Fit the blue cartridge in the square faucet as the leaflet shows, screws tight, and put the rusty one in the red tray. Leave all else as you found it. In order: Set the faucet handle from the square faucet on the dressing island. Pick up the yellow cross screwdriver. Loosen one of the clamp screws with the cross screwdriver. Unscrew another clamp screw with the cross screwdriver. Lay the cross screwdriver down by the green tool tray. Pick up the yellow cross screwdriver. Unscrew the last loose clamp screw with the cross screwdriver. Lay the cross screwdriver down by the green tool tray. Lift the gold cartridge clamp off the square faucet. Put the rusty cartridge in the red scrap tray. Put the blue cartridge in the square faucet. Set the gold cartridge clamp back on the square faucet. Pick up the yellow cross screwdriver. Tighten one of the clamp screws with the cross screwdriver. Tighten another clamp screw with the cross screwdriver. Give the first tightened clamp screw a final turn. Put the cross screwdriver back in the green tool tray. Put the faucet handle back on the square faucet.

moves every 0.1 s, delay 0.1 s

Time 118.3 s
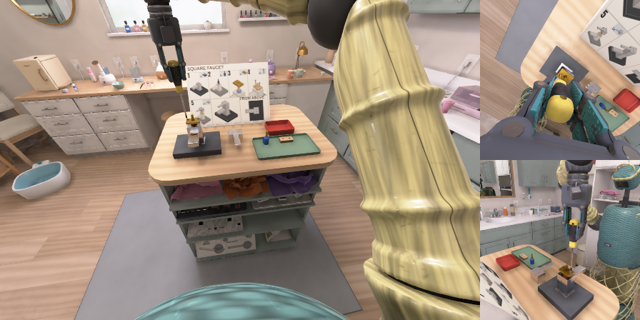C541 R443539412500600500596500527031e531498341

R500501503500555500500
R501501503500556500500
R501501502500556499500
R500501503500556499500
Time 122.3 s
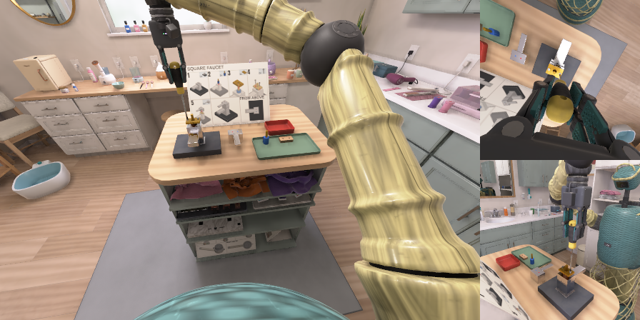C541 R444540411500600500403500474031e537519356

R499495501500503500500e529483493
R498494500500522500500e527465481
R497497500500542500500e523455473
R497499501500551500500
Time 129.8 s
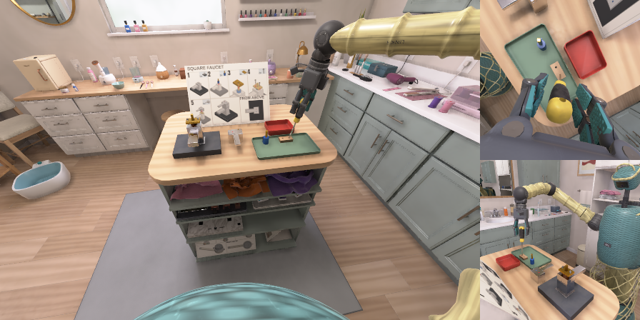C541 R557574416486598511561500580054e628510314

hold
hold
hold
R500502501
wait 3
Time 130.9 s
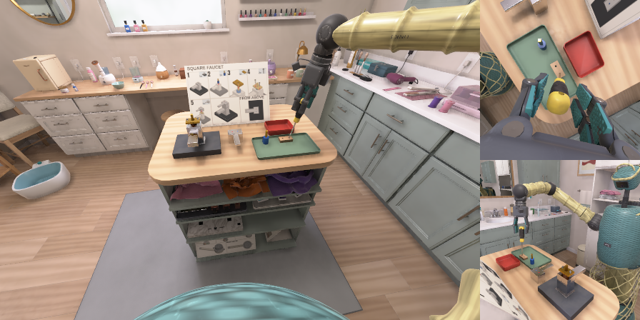C541 R558567415486598511561500580054e628508312

R488463498501504501500
R476472499502506501500
R461484500503508501500
R451493501504510502500
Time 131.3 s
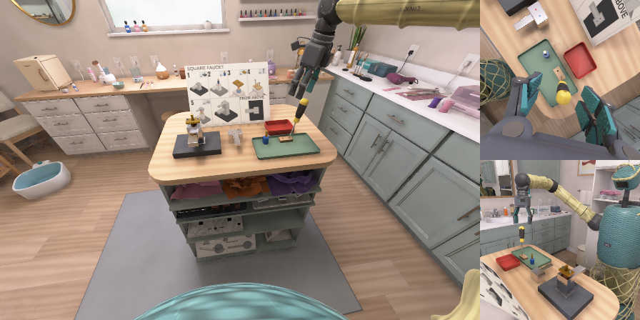C541 R549554414486598515567499574072e623501311

R447498502504511503500
R447499502505512503500
R447500502505512503500
R445500501505511503500
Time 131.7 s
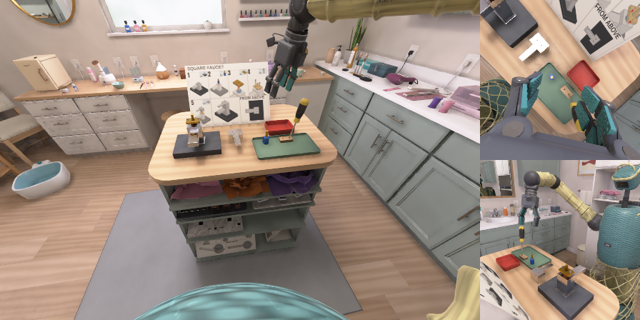C541 R527553414485596524579497561072e610493314

R446501501505510503500
R446503502504511503500e484488498
R446506502504511503500e482487499
R446508502505510503500e481488499
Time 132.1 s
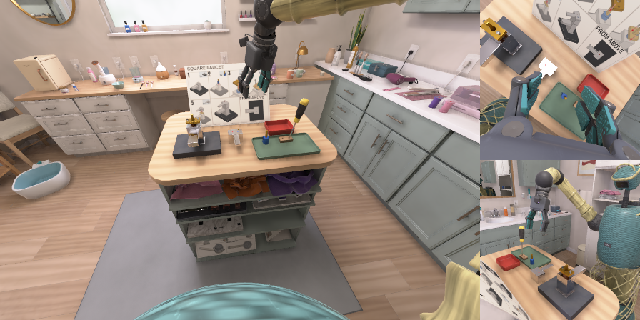C541 R507553414486594531587497549072e598487317

R447509501505510503500e481490499
R448510501504510502500e479491499
R448512502504509502500e476491499
R448514502504509502500
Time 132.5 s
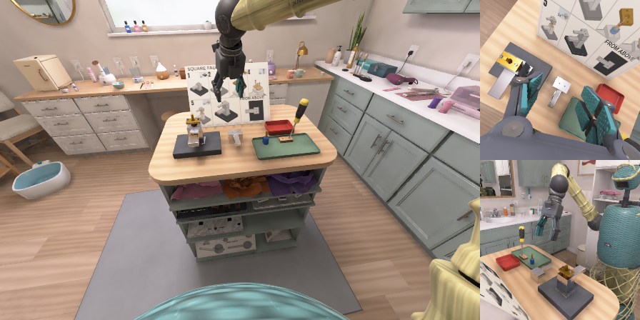C541 R481557414489591540594497534072e573479320

R449514502504509503500
R449514501504509503500
R451514501504509502500
R454513502504508502500
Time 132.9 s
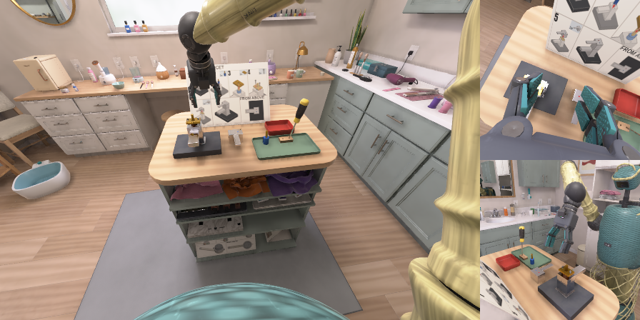C541 R462562414491589546598499522072e556477321

R465510502503506502500
R477508502502504501500
R490504503
hold
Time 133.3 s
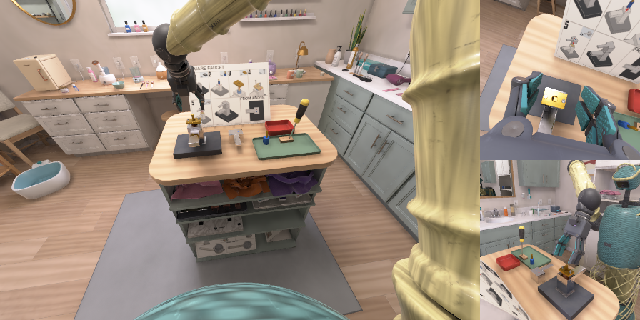C541 R449565414493587550599500514072e539477321

hold
hold
hold
hold
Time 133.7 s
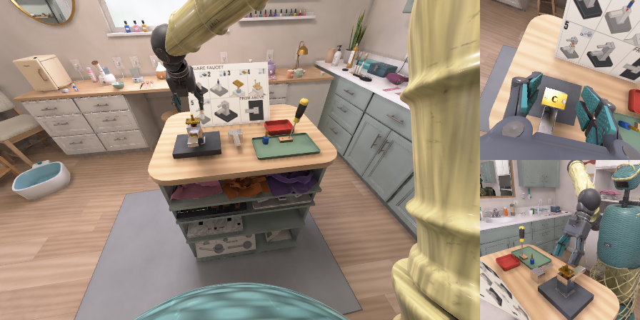C541 R449565414493586550599500514072e538477321

hold
hold
hold
hold
hold
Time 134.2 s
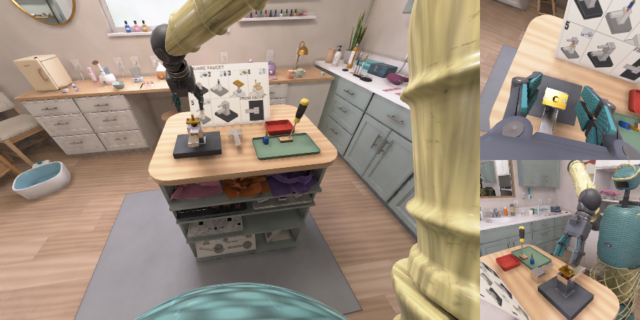C541 R449565414493586550599500514072e538477321

R500502503
hold
hold
hold
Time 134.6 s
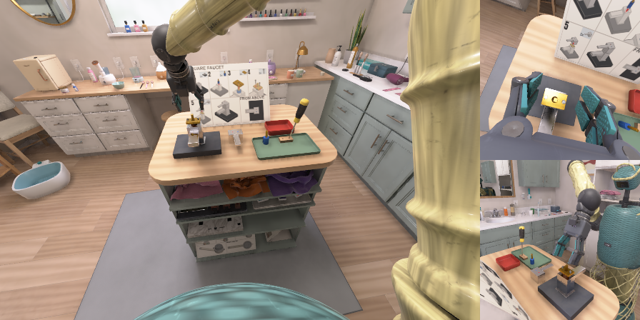C541 R449565414493586550599500514072e539477321

hold
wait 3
R498509502e520496496
R498517502e518497497
R498524502
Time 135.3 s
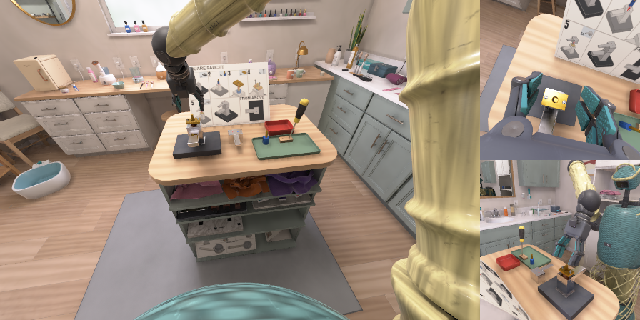C541 R449568414493586550599500514072e537477321

R498526503
R499521502
R499513502
R499506501
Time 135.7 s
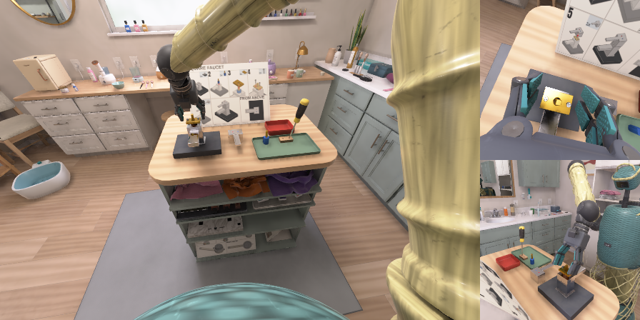C541 R449576414493586550599500514072e535479323

hold
hold
R499501502500500500460
R499501502500500500460
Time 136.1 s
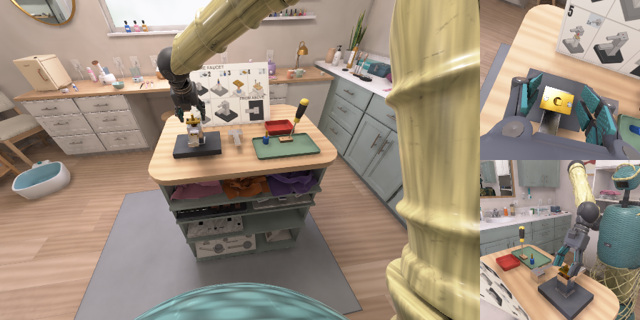C541 R449577414493586550599500514070e535479323

R499501502500500500460
R499502502500500500460
R499502502500500500490
R499502502500500500490
R499502502500500499490
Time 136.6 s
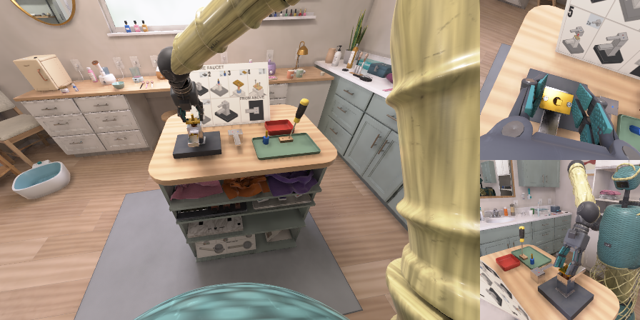C541 R449577414493586550599500514055e535479323

hold
R499502502500500500500
hold
hold
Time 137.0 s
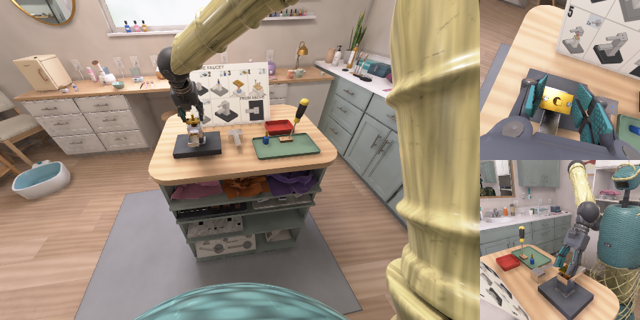C541 R449577414493586550599500514055e535479323

R499500502
R498498502
R498496502
R499496502
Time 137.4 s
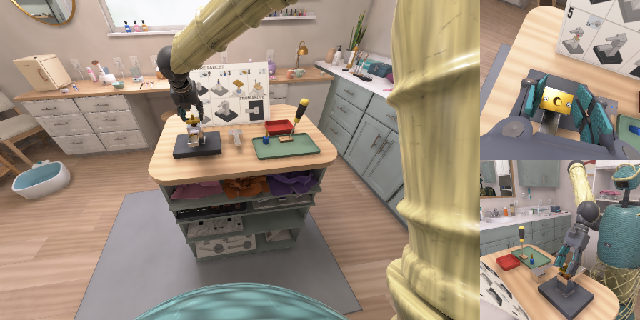C541 R449576414493586550599500514055e535479323

hold
R499497501
R499497501
hold
hold
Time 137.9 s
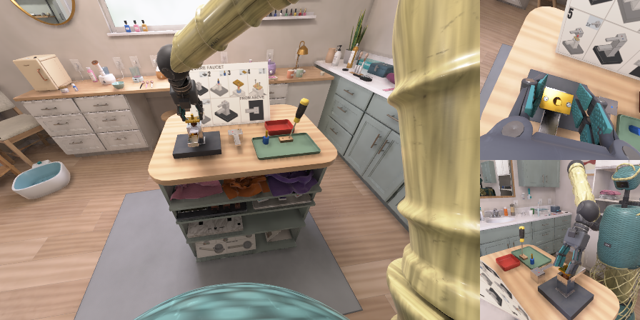C541 R449575414493586550599500514055e536479322

R499500501
R499503501
R499504501
R499506501
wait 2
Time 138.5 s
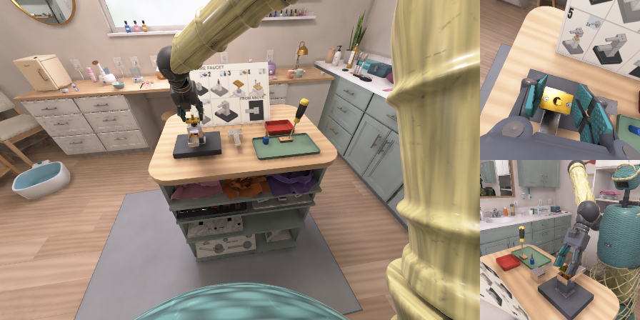C541 R449577414493586550599500514055e535479323

hold
hold
hold
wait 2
R498502502500500500517
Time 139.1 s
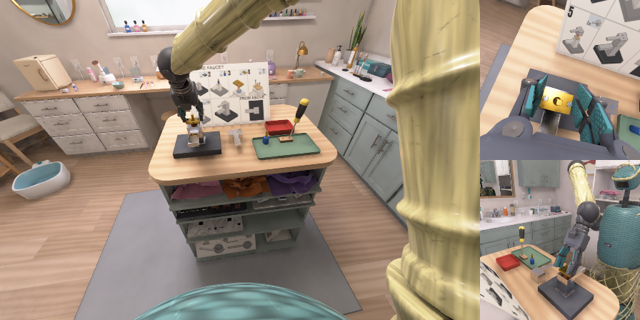C541 R449577414493586550599500514055e535479323

hold
hold
hold
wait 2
R500494501
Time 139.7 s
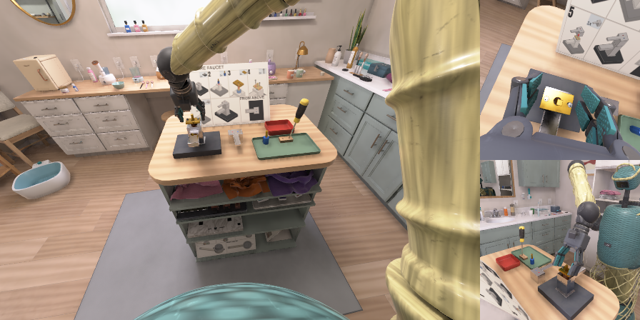C541 R449577414493586550599500514072e535479323

R502485502
R511477502499498499500
R521474502498495498488
R535478502497492498500e569495493
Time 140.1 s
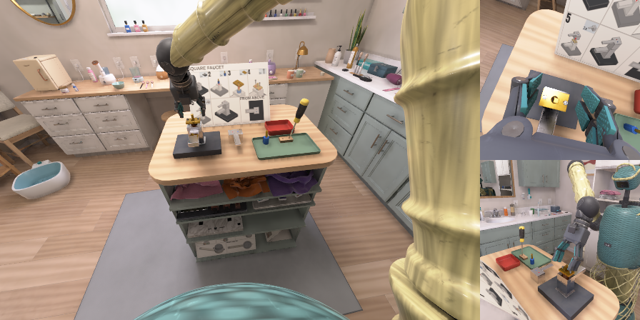C541 R452569414493587549599499516072e544477322

R545485502496490498500e578500494
R551489502495489498500
R552490502495489497500
R552491501495489497500
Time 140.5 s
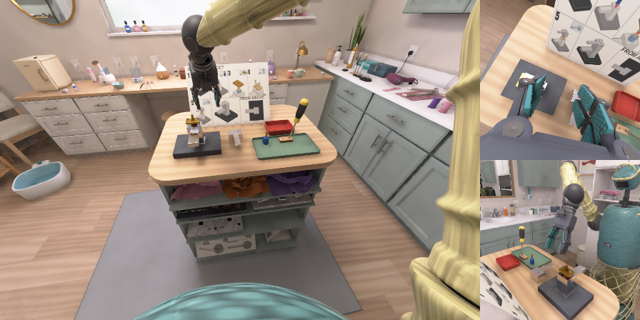C541 R472561414488590543595498531060e567479321

R550491501495489497500
R550492501495489497500
R551492501495489497500
R553493501495489497500
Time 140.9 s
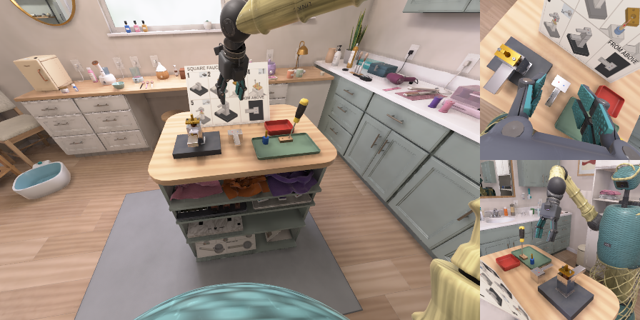C541 R494557414485593535588497547060e590485319

R553495502495489497500e564524484
R553497502495489497500
R552498502495490497500
R552500502495490497500
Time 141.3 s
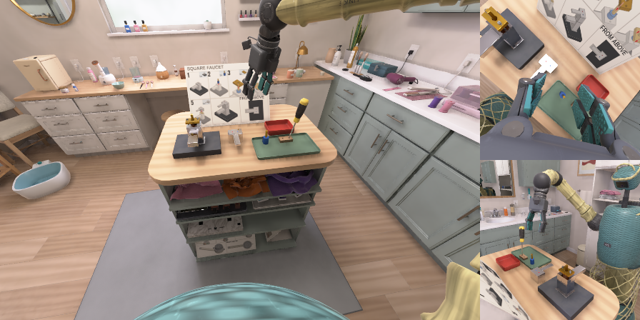C541 R518554414484595526579497561060e608492315

R554502502496490497500
R554504502496490497500
R553505501496491497500
R550506501496491497500
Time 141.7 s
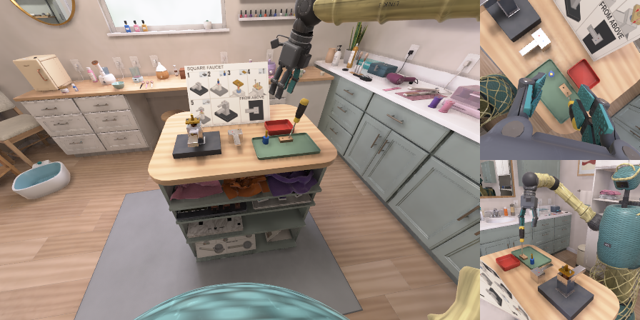C541 R541554414483597518569498572060e622501311

R547507502496492497500
R535506502497494498500
R522505502498496498500
R510503502
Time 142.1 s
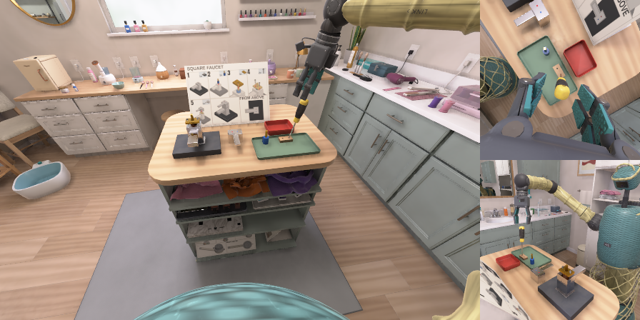C541 R559556414484598512561500579060e630506308

hold
hold
hold
R499502502499500500500
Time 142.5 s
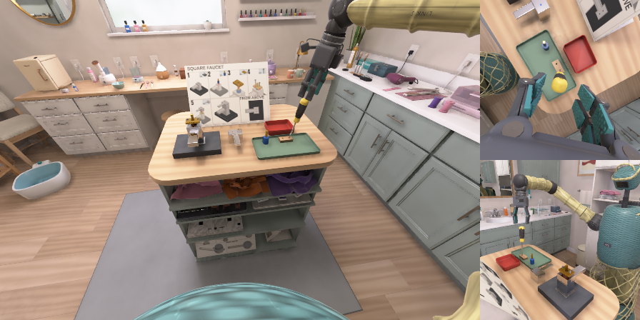C541 R561556414485598512560500580060e630506309

hold
hold
hold
hold
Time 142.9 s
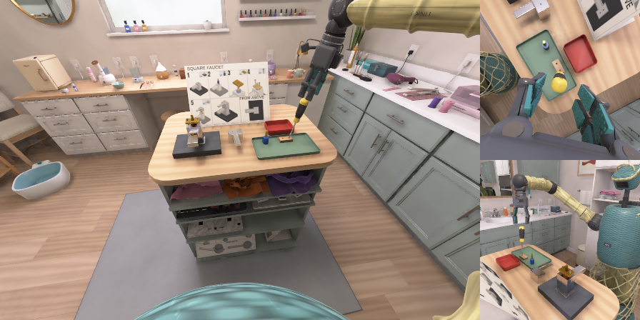C541 R561557414485598511560500580060e630507309

hold
hold
R498500501
hold
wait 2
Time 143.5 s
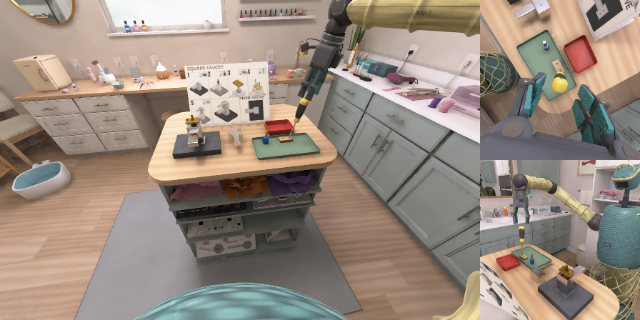C541 R561556414485598511560500580060e630506309

hold
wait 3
R497508502
R495515503500501499500
R494524505
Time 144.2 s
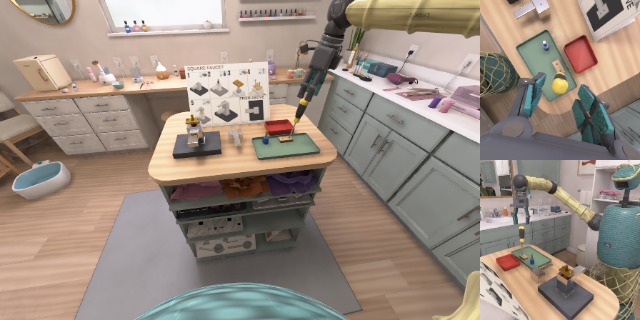C541 R560559414485598511561500579060e630507310

R493529505500501499500
R494531505
R495528504
R496521503
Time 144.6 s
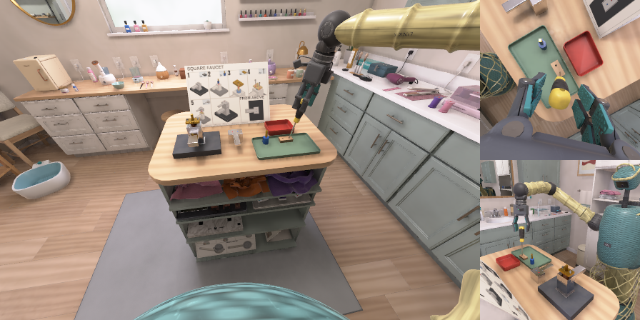C541 R558571416486598511561499579060e629510312

R497514502
R498507502
hold
hold
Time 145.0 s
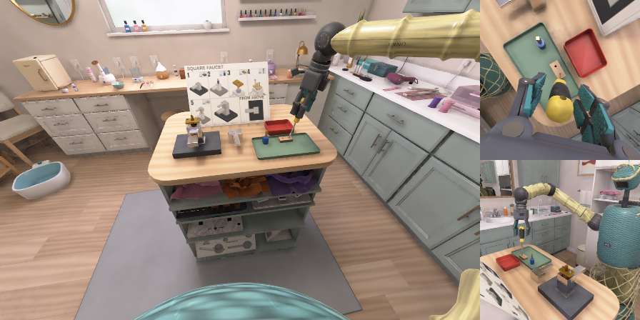C541 R558575416486598511561499579060e630511313

R499501501499500500460
R499502501499500499460
R499502502500500499460
R498501502500500500463
hold
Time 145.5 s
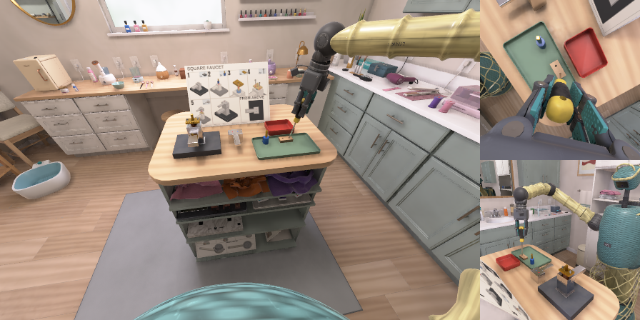C541 R558575416487599511561499579031e629511314

hold
hold
hold
R493499507496500495500
R488497511492500490500
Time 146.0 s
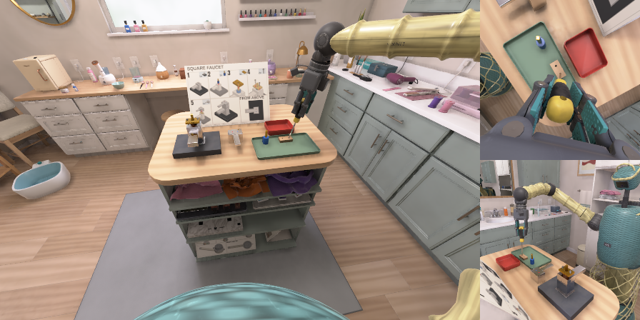C541 R557574417489599509561500579031e626509316

R487493510494500492500
R494489504498500497500
R500486500
R498485501500501501500
